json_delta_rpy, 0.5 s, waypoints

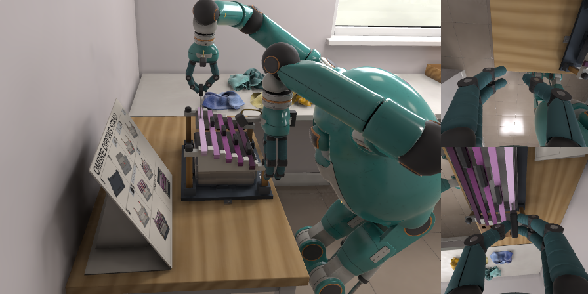R 527 -87 268, 5 -18 -98, 100 2 5, 7, tips 0 -13 145, 12 11 146, -12 11 146. L 388 367 229, 0 0 -100, 1 -100 0, 27, tips 0 23 146, 12 -22 147, -12 -21 146. Base. Camera 562 1111 648, -8 -89 -44, -100 7 3

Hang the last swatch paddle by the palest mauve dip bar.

{"right": {"position": {"x": -0.1, "y": -9.3, "z": -8.1}, "rotation": {"roll": 4.6, "pitch": 0.2, "yaw": 0.0}, "grip": 0.00, "thumb": {"thumb_x": 0.0, "thumb_y": 14.8, "thumb_z": -6.9}, "index": {"index_x": 0.0, "index_y": -11.8, "index_z": -4.9}, "middle": {"middle_x": 0.0, "middle_y": -11.7, "middle_z": -4.8}}, "left": {"position": {"x": -0.2, "y": 0.0, "z": 0.2}, "grip": 0.22, "thumb": {"thumb_x": 0.0, "thumb_y": 0.0, "thumb_z": 0.1}, "index": {"index_x": 0.0, "index_y": -0.3, "index_z": -0.5}, "middle": {"middle_x": 0.0, "middle_y": 0.0, "middle_z": -0.4}}, "base": {"forward": 0.2, "left": 0.0, "turn_left": 0.0}}
